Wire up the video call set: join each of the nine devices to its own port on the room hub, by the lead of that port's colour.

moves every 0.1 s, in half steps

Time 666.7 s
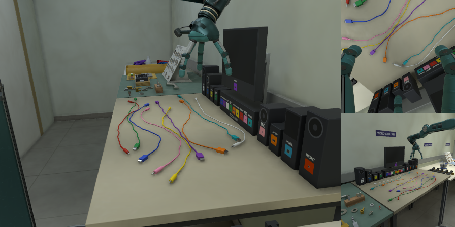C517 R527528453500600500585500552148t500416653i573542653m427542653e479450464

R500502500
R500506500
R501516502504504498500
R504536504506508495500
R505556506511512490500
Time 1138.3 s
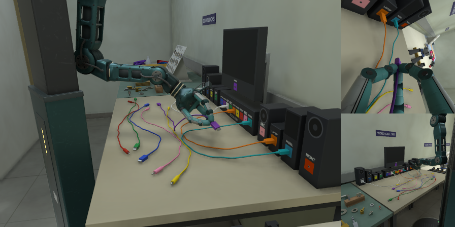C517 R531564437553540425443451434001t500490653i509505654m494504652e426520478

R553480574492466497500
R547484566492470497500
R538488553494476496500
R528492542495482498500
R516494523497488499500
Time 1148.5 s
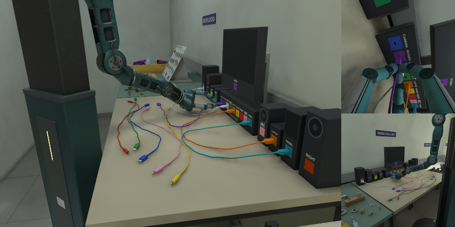C517 R548577526598517502514429431003t500490654i509505652m492504653e446522482

R498502501493500499500
R499502503491500500500
R501500502489500501500
R501498502488500499500
R501500502488500499500
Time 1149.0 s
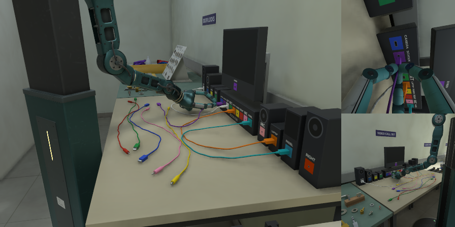C517 R548577527599517501514424437002t500490654i508505653m492504653e446522482

R501502502493500499500
hold
hold
hold
R499504503
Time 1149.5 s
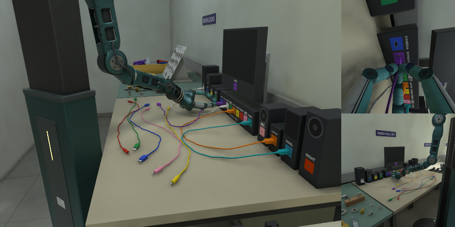C517 R548577527599517500513422439002t500490654i508505653m492504653e446522482

R500504504
R502504504
R504504500
R505504497
R505502497
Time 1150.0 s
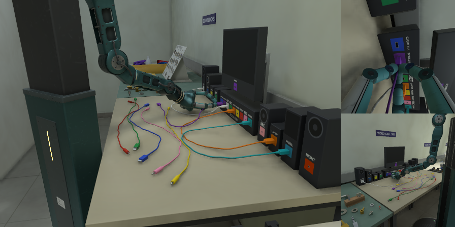C517 R549577527599517500513422439002t500490654i508505653m492504653e447522483

R504502500
R505502502
hold
hold
R507502501
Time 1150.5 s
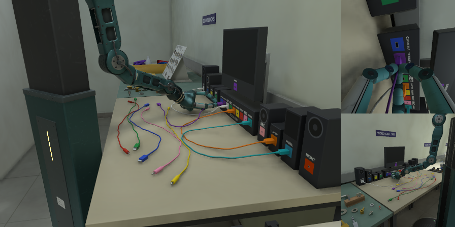C517 R549577527599517500513422439002t500491654i508505653m492504653e448522483

R510504502
hold
hold
Rt500502498i497498499m504498497
Rt500503497i496498499m506497496
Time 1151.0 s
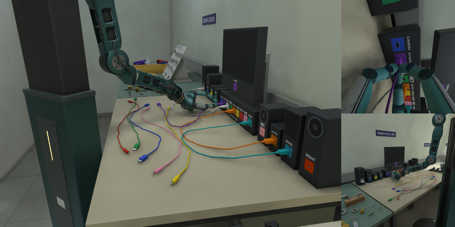C517 R550578527599517500513422439002t500490653i508505653m492505653e448522483

Rt500504496i495497498m507496494
R503500501t500506495i495497497m510494493
R498500501t500509495i494497496m511494492
R496502500t500511496m513493493
R493502499
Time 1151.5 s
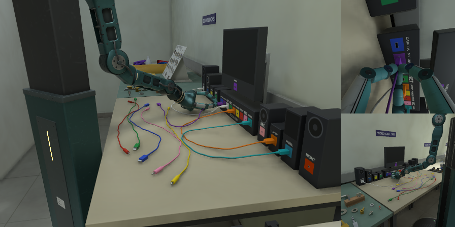C517 R549577527599517500513422439002t500490652i508504653m493504651e448522483

R495502498
Rt500504500i499499500m503498499
Rt500505499m505497498
Rt500507498m507496497
Rt500509496i498499499m509495495
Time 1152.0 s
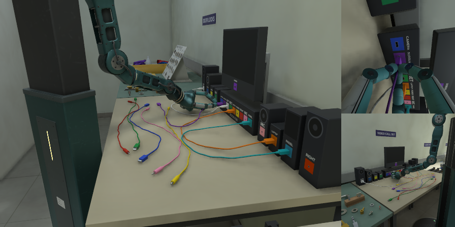C517 R549577527599517500513422439002t500490654i508505653m492505653e447522483

R500502500503500501500t500510495m511494493
R500500500507500501500t500511493i497498498m512493492
hold
hold
hold
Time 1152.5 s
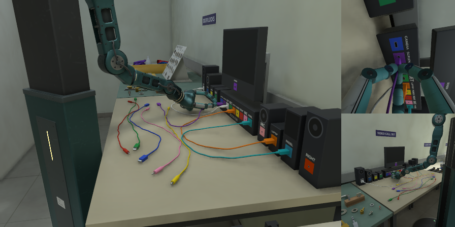C517 R549577527599517501514424437001t500490653i507504653m493504652e447522483

R501502502
R500502504
hold
hold
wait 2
R501502502
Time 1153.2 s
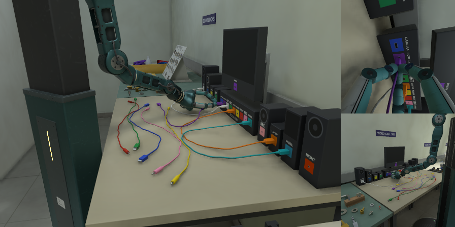C517 R549577528599517501514424437001t500490653i507504653m493504652e447522483

R503502501
R504502503
R503502501
Rt500502499i499500500m503498499
Rt500504499m504498498
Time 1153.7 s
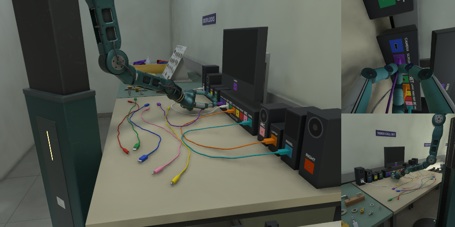C517 R549577528599517501514424437002t500489653i508504653m492504652e448522483

Rt500506498m506497497
Rt500508496m508496495
R504502500t500509495i498499499m510494494
R504504500t500511494i497498498m511493492
R506504499
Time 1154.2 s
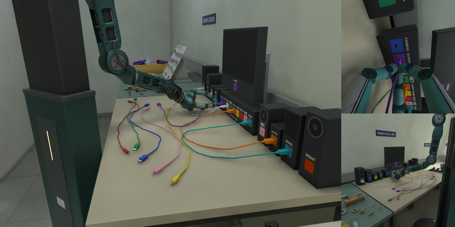C517 R549577528599517501514424437001t500490653i508504653m492504652e448522483

R506504499
hold
Rt500503499i499499500m504498499
Rt500504499m506497498
Rt500505498i498499499m508496497
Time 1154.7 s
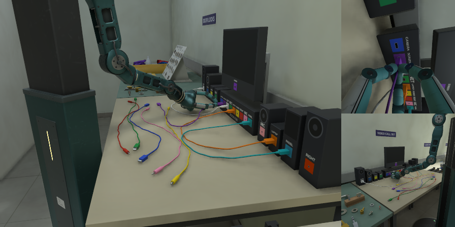C517 R550577527599517501514424437002t500490654i508505653m492504652e448522483

Rt500507497i497498499m509495496
R505502502503500501500t500509496i496498498m511494494
R507502501507500501500t500510495m512493493
R509500500510500502500
R509500500507500501500
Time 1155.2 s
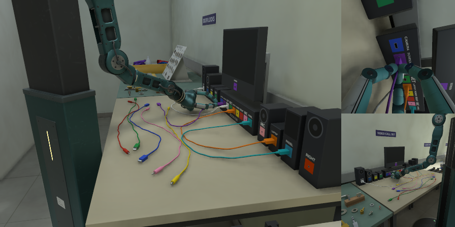C517 R550577527598518502515427433001t500490653i508504653m493504652e448522483

hold
hold
R510504502
R512504501
R513502500t500502498i499500499m502499498
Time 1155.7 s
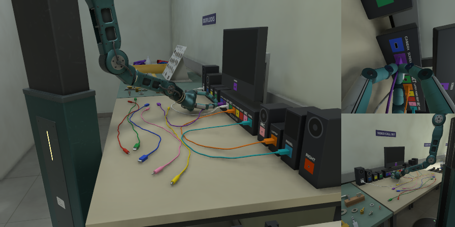C517 R550578527598518502515427433002t500490653i508505653m493504652e448522483

R516502501t500504498i498499499m503498497
Rt500506497i498499498m505497496
Rt500508496i497498498m507496496
Rt500510496i496498498m508495496
Rt500511496i495497499m510494496
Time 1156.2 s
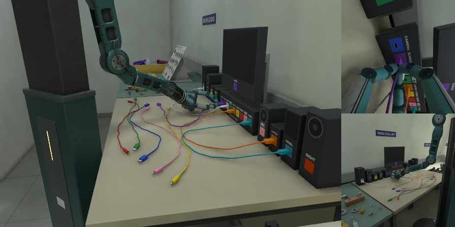C517 R551578527598518502515427433002t500490653i508505652m493504651e449522483

hold
R512500505
R514498506
R517498507
R519498506
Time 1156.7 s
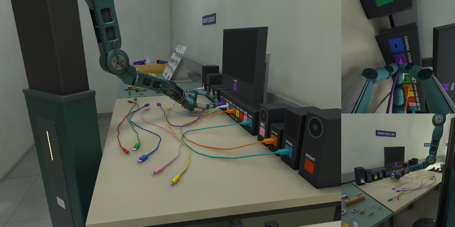C517 R551577527598518502515427433002t500490654i508505653m493504652e449522483

R520500508t500503497i498499498m503498498
R519502506t500504496m504498497
Rt500506495i497498497m505497496
Rt500508495i496498497m507496496
Rt500510496i495497498m509495497
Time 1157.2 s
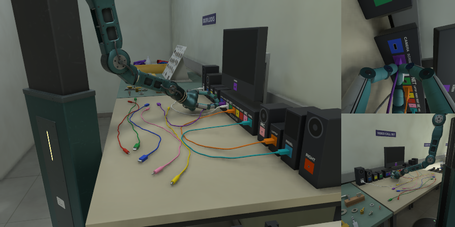C517 R552577527598518502515427433002t500490652i508505652m493504651e450522484

Rt500512496i494496498m509495498
hold
R516500505
R519500506
R519500506
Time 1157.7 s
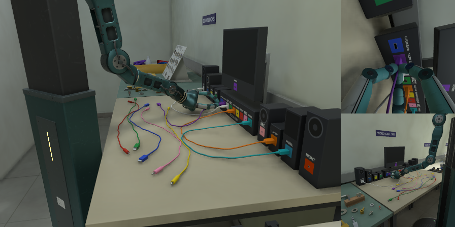C517 R552578527598518502515427433002t500490653i508505653m493504652e450522484

hold
hold
R512500505
R507500505
R500500504
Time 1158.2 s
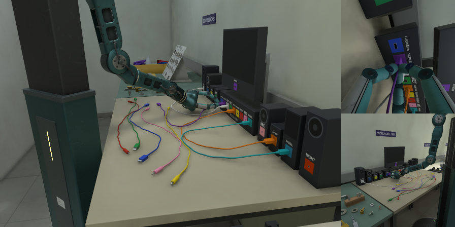C517 R551578527598518502515427433002t500490653i508505653m493504653e449522484

R495500503
R495500503t500502498i498499499m508495496
Rt500503497m506496497
R496500502t500505496i497498498m505497498
Rt500508496i496498498
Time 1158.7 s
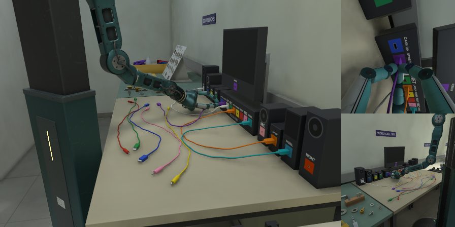C517 R551577527598518502514427433002t500490652i508505653m492504654e448522483

Rt500509495i495497497m504498498
Rt500495500i505503500m495503499
Rt500488500i512507500m488507498
Rt500484500i515509499m485509497
Rt500491500i509505500m491505500
Rt500498500i503502500m497502501
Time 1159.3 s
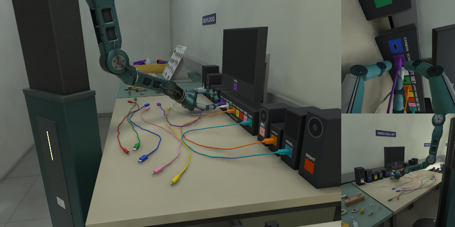C517 R551577528598518502515427433031t500476652i520512652m480512651e448522483

Rt500502500
Ri499499500m501499500
Rm501499500
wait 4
R496490500t500504500i497498500m504498500
R490478498
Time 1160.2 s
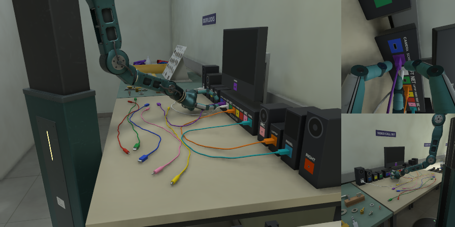C517 R550576528598518502515427433026t500479652i519511652m481511652e448522483

R480464496t500501500i499500500m501499500
R472456494502502499500t500506498i493496497m508496497
R474464480509510504500t500501500i499499500m501500500
R481480463514518511500t500504499i495497498m505497498
R488492450521524514500t500498501i502501501m497502501
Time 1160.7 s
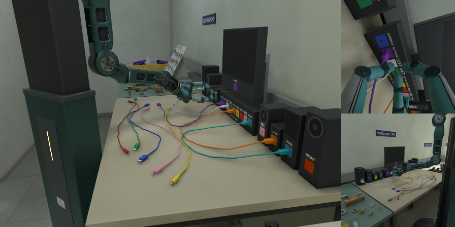C517 R545567523598522496513432428015t500484651i514508651m487508651e439522477

R490496449522526516500t500498501i502501501
R492500448522526516500
R494500449521526514500i501501501
R494500449521528514500
R493500450522528516500
